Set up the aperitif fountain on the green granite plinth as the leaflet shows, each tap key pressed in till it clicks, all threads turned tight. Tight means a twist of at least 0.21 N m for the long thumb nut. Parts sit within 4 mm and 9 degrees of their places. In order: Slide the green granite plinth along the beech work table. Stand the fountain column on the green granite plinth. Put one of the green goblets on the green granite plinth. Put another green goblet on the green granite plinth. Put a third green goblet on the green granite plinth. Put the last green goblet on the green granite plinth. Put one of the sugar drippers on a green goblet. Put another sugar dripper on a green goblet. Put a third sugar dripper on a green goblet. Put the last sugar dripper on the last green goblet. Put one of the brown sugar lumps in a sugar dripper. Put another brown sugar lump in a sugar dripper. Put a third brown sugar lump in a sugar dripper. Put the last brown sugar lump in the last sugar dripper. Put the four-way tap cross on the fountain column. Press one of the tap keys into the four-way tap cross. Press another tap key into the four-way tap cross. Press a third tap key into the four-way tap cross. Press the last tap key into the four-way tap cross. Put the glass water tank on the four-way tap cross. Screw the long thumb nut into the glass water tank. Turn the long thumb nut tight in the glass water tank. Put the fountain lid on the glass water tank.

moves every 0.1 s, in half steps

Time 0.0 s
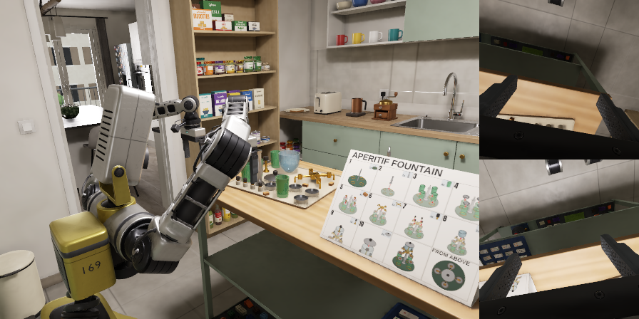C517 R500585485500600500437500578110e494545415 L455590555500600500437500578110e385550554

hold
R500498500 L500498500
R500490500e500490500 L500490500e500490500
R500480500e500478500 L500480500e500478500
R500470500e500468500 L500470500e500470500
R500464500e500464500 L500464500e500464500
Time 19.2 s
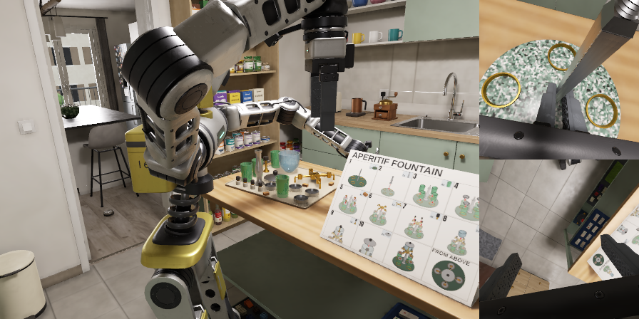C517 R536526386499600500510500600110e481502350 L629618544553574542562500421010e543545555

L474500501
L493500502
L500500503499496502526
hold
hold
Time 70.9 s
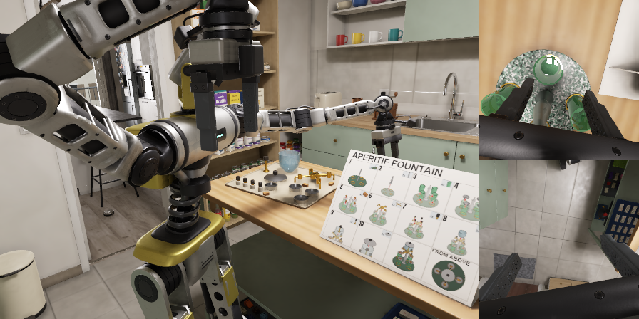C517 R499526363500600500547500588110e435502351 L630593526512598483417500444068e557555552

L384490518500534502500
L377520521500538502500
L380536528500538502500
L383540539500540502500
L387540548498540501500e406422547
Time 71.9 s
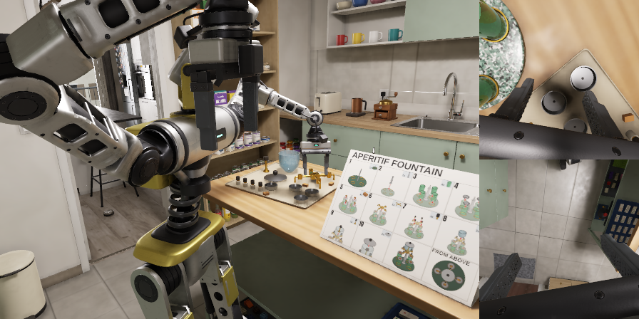C517 R499526363500600500547500588110e435502351 L570611554498598480401500513070e510526580

L411538583500538502500
L411540583500540502500
L411540583500540500500
L411538583500538500500
L411538583502538500500e456506501
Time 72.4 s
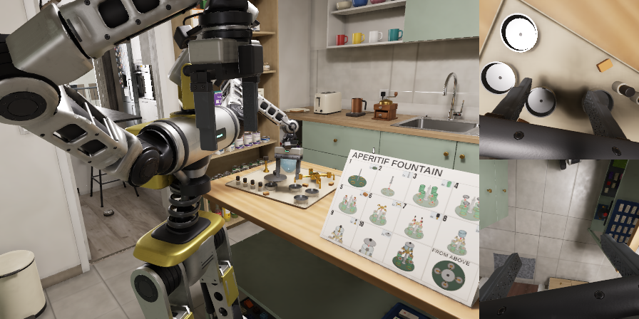C517 R499526363500600500547500588110e435502351 L546621576490598481412500548073e496523580

L414538580502538500500
L430530565500530500500
L451522548500522500500
L475512525500512500500
hold
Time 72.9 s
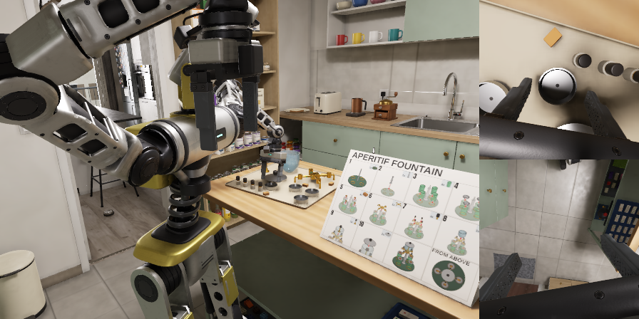C517 R499526363500600500547500588110e435502351 L532628589487598484424501565073e489525581

hold
hold
hold
L500518498
L502536499
L502536500
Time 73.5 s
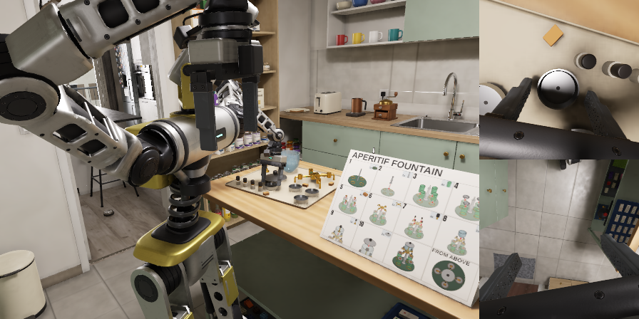C517 R499526363500600500547500588110e435502351 L532631589487598484424500565073e491527581

L500526500502502500500
L500512500
L500504500500500500500
hold
L500500500500500500482
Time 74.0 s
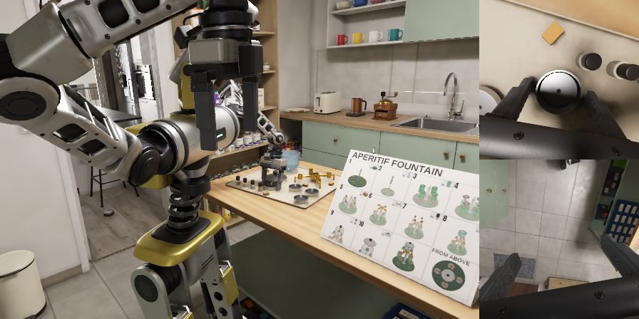C517 R499526363500600500547500588110e435502351 L532635589486598484424500565073e493529582

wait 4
L500500500500500500496
hold
hold
L505468497500498500500
L514440487500494500500
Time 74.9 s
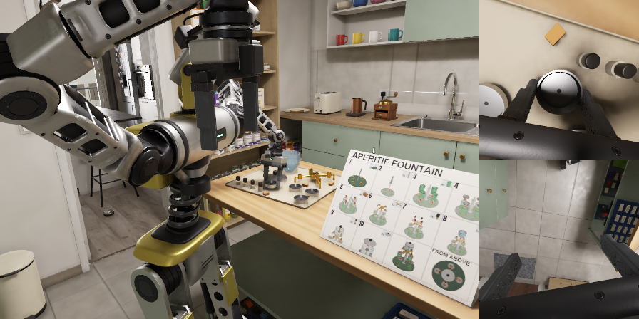C517 R499526364500600500547500588110e435502351 L533632589487598484424500565058e492527581

L539434460500482500500e492472492
L567444436500472500500e514482495
L583454424500466500500e532488498
L586460419498462500500e539494500
L589462417498462500500e545500501
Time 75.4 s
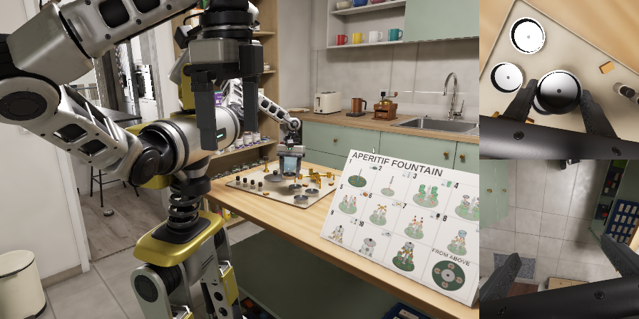C517 R499526363500600500547500588110e435502351 L553616570492598481408500540058e496522580

L589462417500462500500e549506500
L588464419500462500500
L588462419498462500500
L588462421498460500500
L589462423500460500500
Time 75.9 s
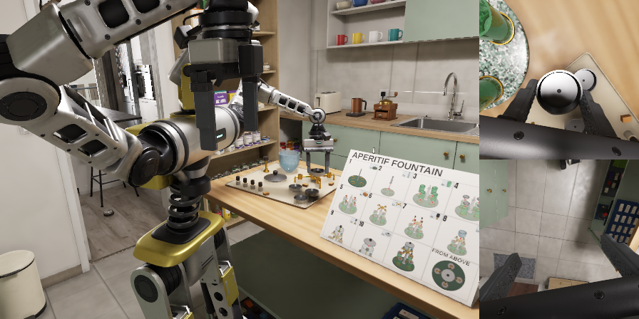C517 R499526363500600500547500588110e435502351 L577606548499598480400499504058e512525580

L595462427500462498500
L599462432500462498500
L601462441500460500500
L606462448500460500500
L612462458500462498500
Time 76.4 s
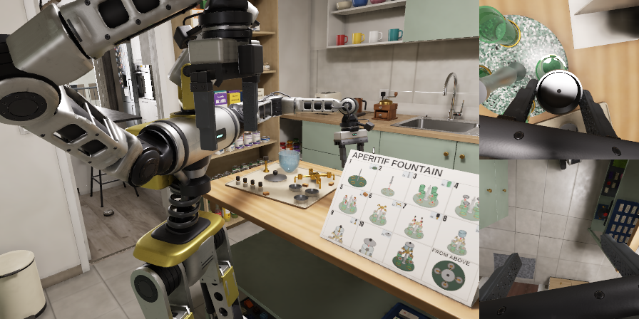C517 R499526363500600500547500588110e435502351 L605595531506598480405499468058e534543574

L617466468500462498500e596572429
L621476477500462498500
L620490483500464498500
L600534488502470499500
L578572493503478497500
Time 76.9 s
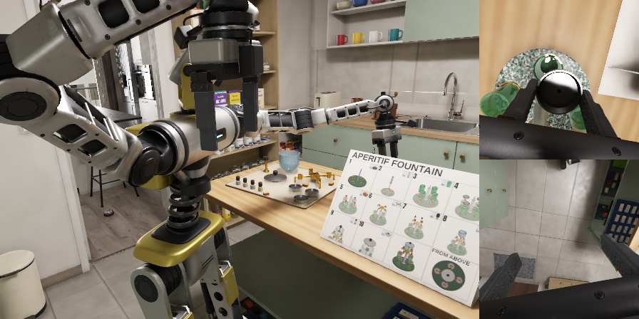C517 R499526363500600500547500588110e435502351 L633594526510598482419498441058e558556551

L546578499503488497500
L520562503
L505534503
L501512502500500498500
hold
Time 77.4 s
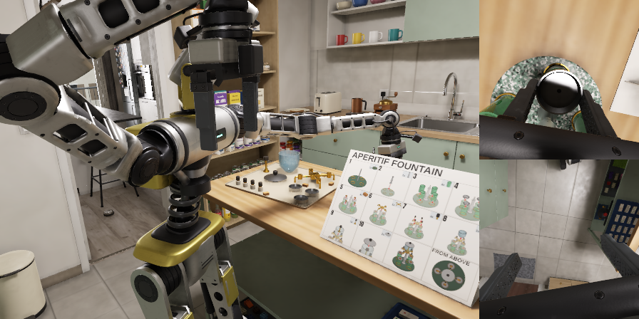C517 R499526363500600500547500588110e435502351 L639607525513598484422500437058e561560545

hold
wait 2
L500510500
L500520500498500500500
L500520500
L500514502
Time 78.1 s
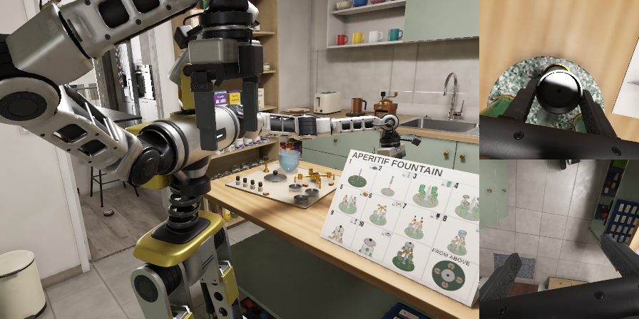C517 R499526363500600500547500588110e435502351 L639610526513598484422500437058e560561545

L500508500
L500502500500500500511
hold
hold
hold
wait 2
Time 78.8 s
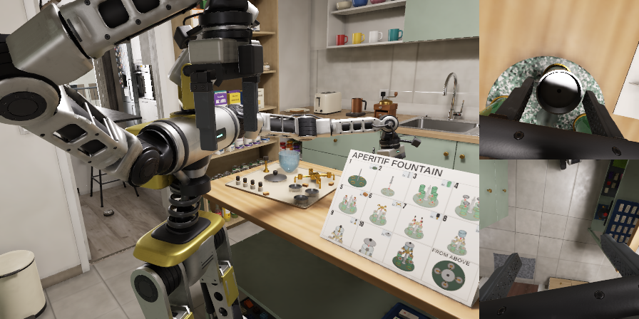C517 R499526363500600500547500588110e435502351 L639612526513598483422500437069e560561545

L500472500
L496440499
L479418501500504500500
L456416501500508500500
L427446502500512500500
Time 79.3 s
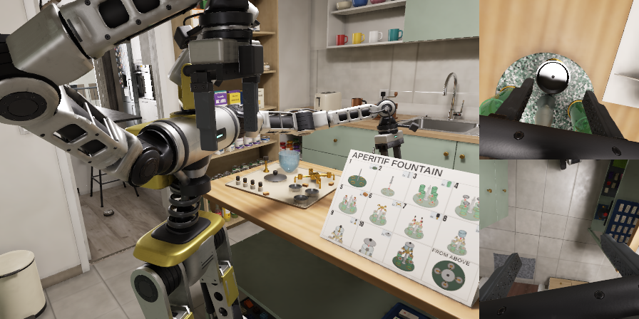C517 R499526363500600500547500588110e435502351 L636598526513598483421500439069e558556550

L401488502500516500500
L388518501500518502500
L386534500500520502500
L386540502500520502500
L386540504498520501500
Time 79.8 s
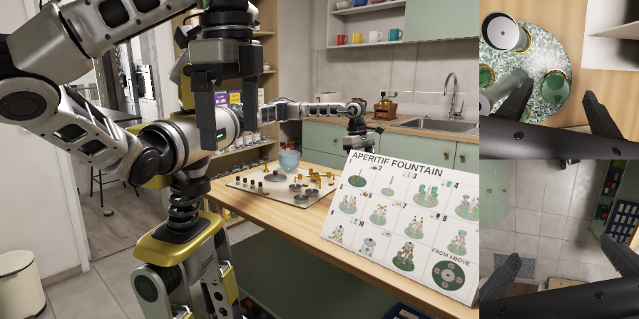C517 R499526363500600500547500588110e435502351 L609598526511598482412501452069e537546572

L388540511498520501500
L390542518500520502500
L394542529500518502500e433432514
L399540543500518502504e432442510
L407538557498518501500
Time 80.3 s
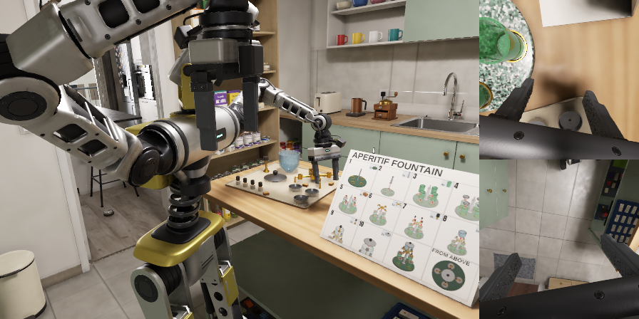C517 R499526363500600500547500588110e435502351 L579609532507598481405501468069e517525578

L419538570498518501500
L430544575500516502500
L442554568502514500500
L464556545502510500500
L484550521
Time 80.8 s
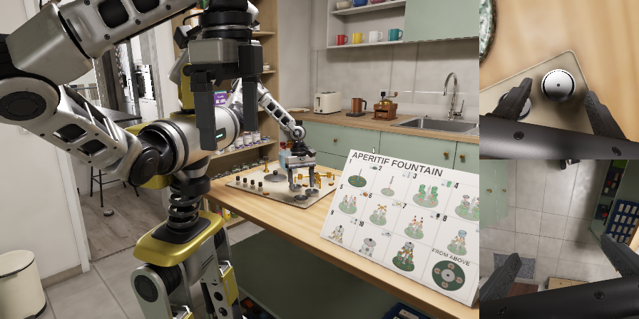C517 R499526363500600500547500588110e435502351 L559624550504598479401500483073e508520579

L494530507
hold
L500500500500500500500
hold
hold
hold
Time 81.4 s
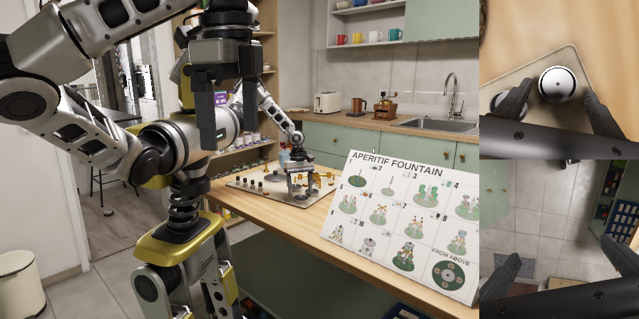C517 R499526363500600500547500588110e435502351 L558628551503598480401500484073e509521579

hold
L500518498
L503536497
L502536499
L500526500
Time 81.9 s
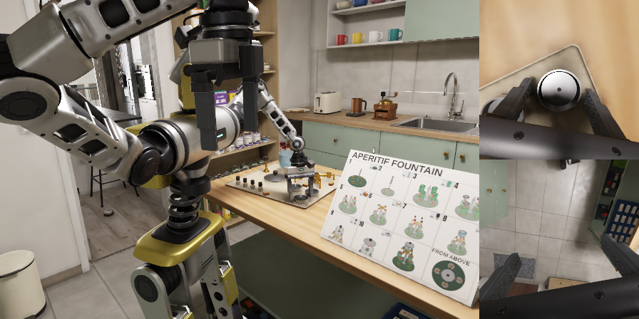C517 R499526363500600500547500588110e435502351 L558634551503598479401500484073e513524579

L498512500
L500504500
hold
L500500500500500500483
hold
hold
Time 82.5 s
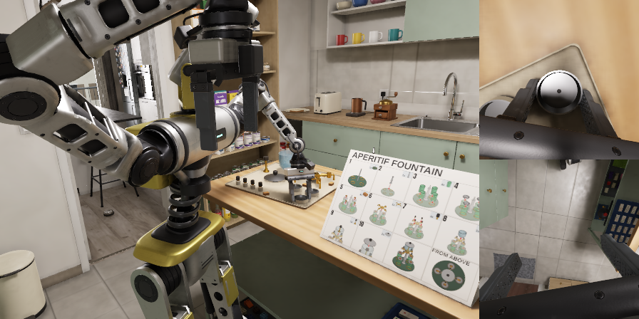C517 R499526363500600500547500588110e435502351 L558635550503598479401500484058e514525579

L500500500500500500496
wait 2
L502468500500498500500
L507434504500496500500e459472500
L527408509500484500500e453470499
L549402517500468500500e466476498
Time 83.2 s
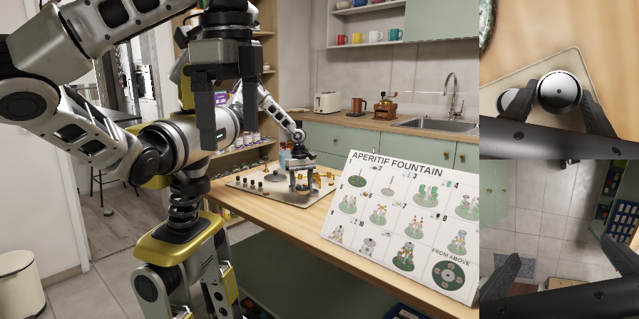C517 R499526363500600500547500588110e435502351 L561622552505598480402500478058e507520579

L574420527500452502500
L594444536500440500500
L602464538500434500500
L603472540500432500500
L604474538500432498500
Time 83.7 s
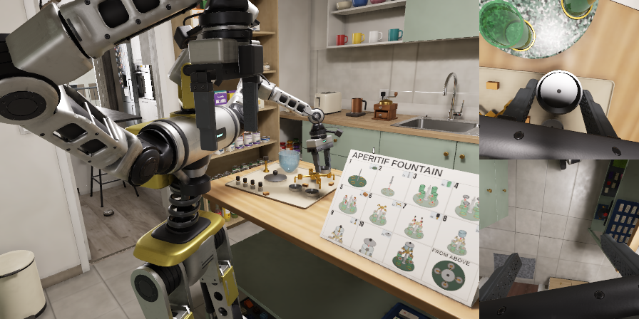C517 R499526363500600500547500588110e435502351 L586607561514598485429499430058e514521578

L604474536500434498500
L604474530500434498500
L604474522502434499500
L602474513502434499500
L600476504502436499500
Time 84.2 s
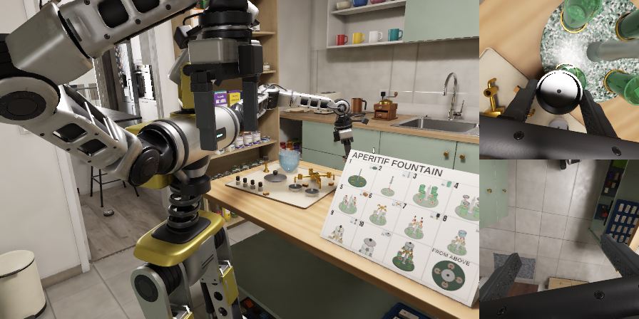C517 R499526363500600500547500588110e435502351 L611600568520598495478499402058e531537575

L593480492502440499500
L586482476502442499500
L585492464502444499500
L582516459502448499500
L571538462502458499500
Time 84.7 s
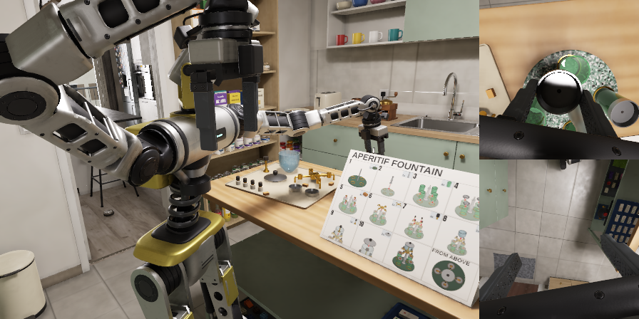C517 R499526363500600500547500588110e435502351 L637598561519598506538499408058e556558552

L545550476504476499500
L521546491504490499500
L508526500
L502506500500500498500
L500500498
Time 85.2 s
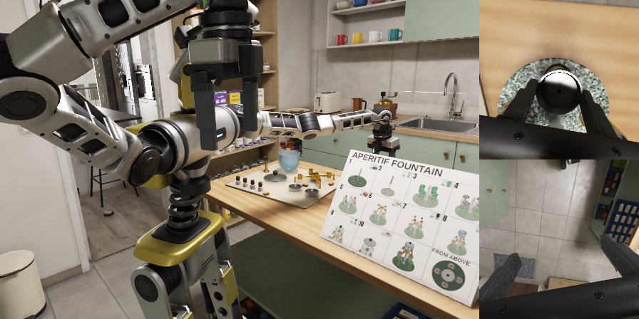C517 R499526363500600500547500588110e435502351 L643608558518598510549500413058e562559543

hold
hold
L502510500
L500520498
L500520498
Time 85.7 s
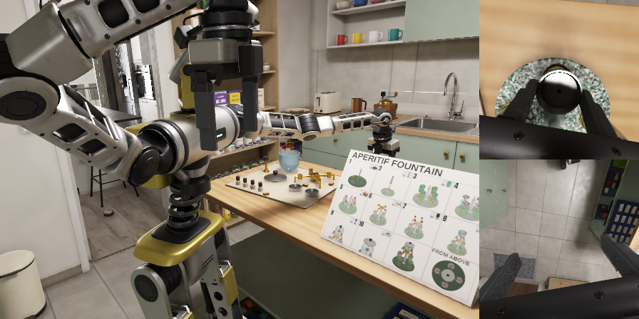C517 R499526363500600500547500588110e435502351 L643610558518598510549500413058e562560542

L500514500
hold
L500502500500500498511
hold
hold
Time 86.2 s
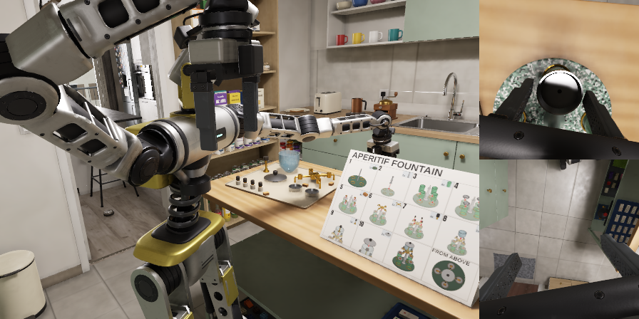C517 R499526363500600500547500588110e435502351 L643612558519598510549500413069e561561543

hold
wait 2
L500472500
L495444503
L474430514500508502500
L451436525497516503500
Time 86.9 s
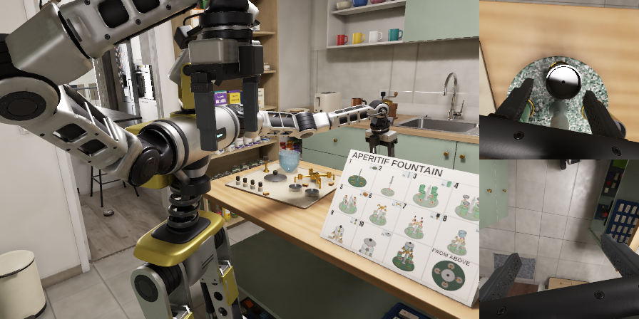C517 R499526363500600500547500588110e435502351 L640600560519598509545500411069e560558547

L426472539496522507500
L407506549496528509500
L399522549498530510500e402442603
L394526544498532510500
L389530538495532511500
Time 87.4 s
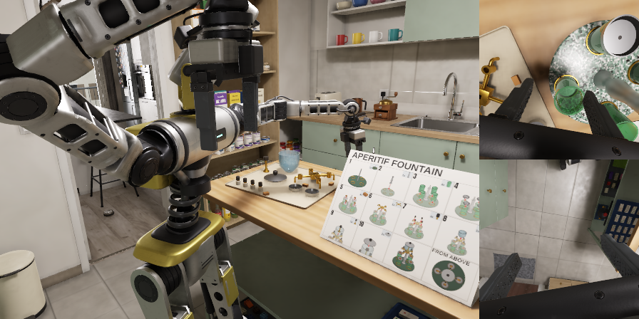C517 R499526364500600500547500588110e435502351 L614602572513599503520501402069e537547572

L391528531495532511500
L389530522497530512500
L386530509499530512504
L391530483500528510500
L398536464500526508500
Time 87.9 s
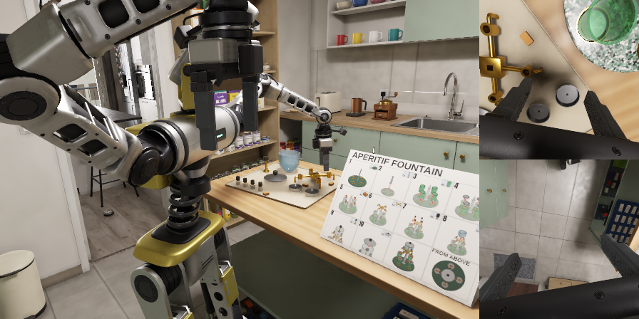C517 R499526363500600500547500588110e435502351 L584611572504600500492501400073e520522576

L417558461500522508500
L440576467499516506500
L466574479499508504500
L485556492
L496530499
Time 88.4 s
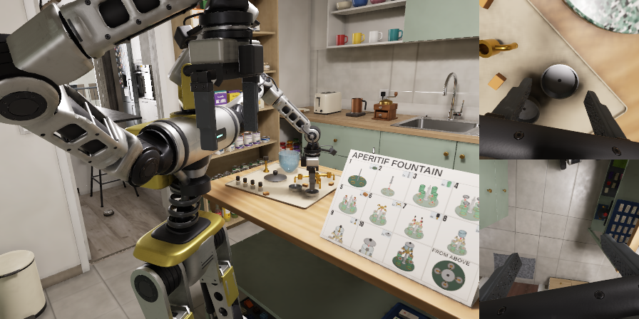C517 R499526363500600500547500588110e435502351 L572628566500600500482500402073e521522576

hold
L500500500
hold
L500502500
L500518500
L502536499
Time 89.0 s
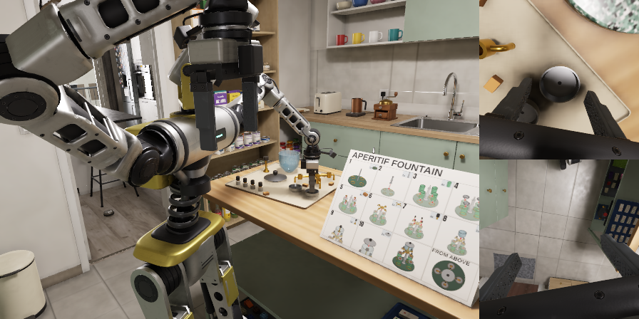C517 R499526363500600500547500588110e435502351 L572630566500600500482500402073e522523576

L502536499
L500526500
L500512500500502500500
L500502500
hold
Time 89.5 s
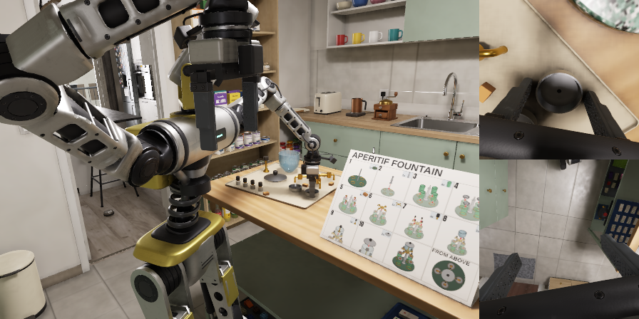C517 R499526363500600500547500588110e435502351 L573635566500600500481500402073e525527576

L500500500500500500482
L500500500
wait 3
L500500500500500500496
hold
hold
L500472500
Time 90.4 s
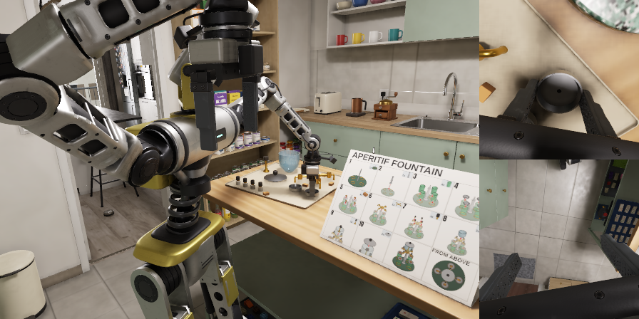C517 R499526363500600500547500588110e435502351 L573635566500600500481500402058e525527576

L502442499e475472502
L513416499500498500500
L525402498500496500500
L549408496500494500500
L572424491500492500500
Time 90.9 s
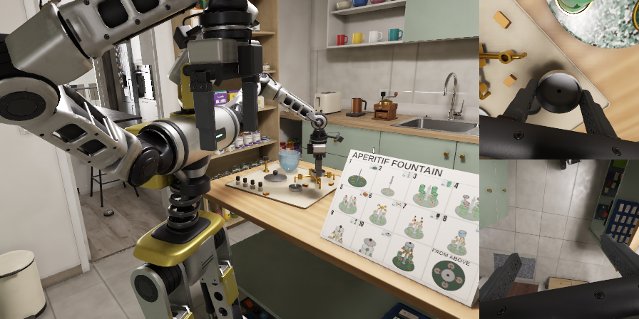C517 R499526363500600500547500588110e435502351 L581611565501600500485500401058e519519576

L594448488500488502500
L606470489500486500500
L608484488500486498500
L599492490500486498500
L567510494500490500500
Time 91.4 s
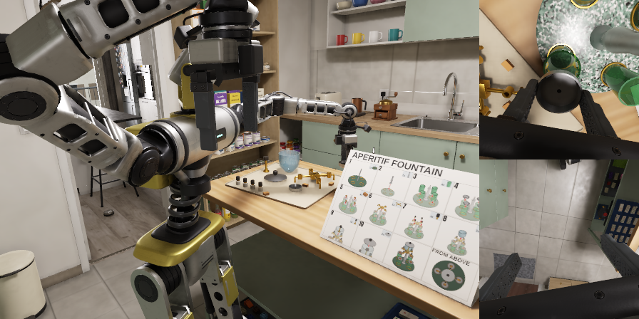C517 R499526363500600500547500588110e435502351 L608605562500600499497499400058e535542573

L538524495502494500500
L519518497
hold
hold
hold
L500512502
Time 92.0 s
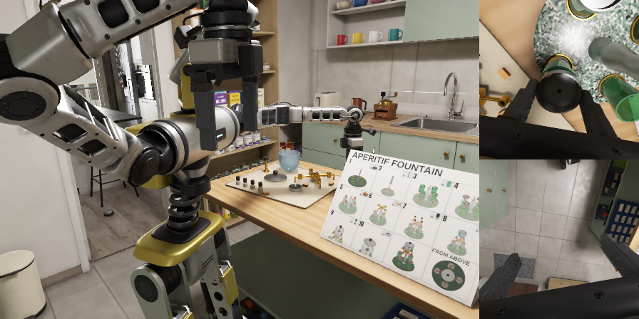C517 R499526363500600500547500588110e435502351 L611608562500600500498500400058e539552570

L500520502498500500500
L500520502
L500514502
L502508500
L500502498500500500511
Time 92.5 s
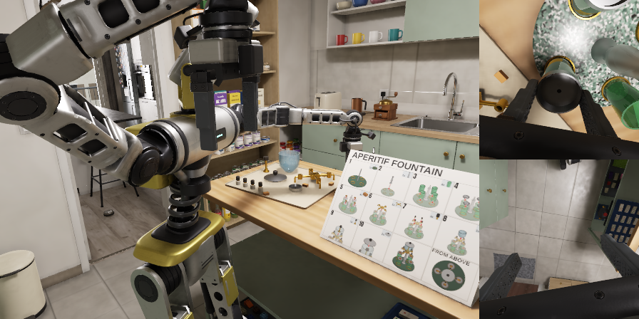C517 R499526363500600500547500588110e435502351 L611612562500600499499499400058e539552570

L500502498
hold
hold
hold
hold
L500472500
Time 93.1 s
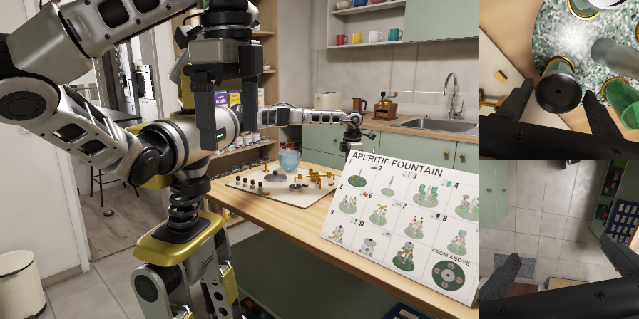C517 R499526363500600500547500588110e435502351 L611612562500600499499499400069e539553570

L496446501503500497500
L480440499508500485500
L460448496512502476500e434374533
L448462493513500474500
L450482496512498476500
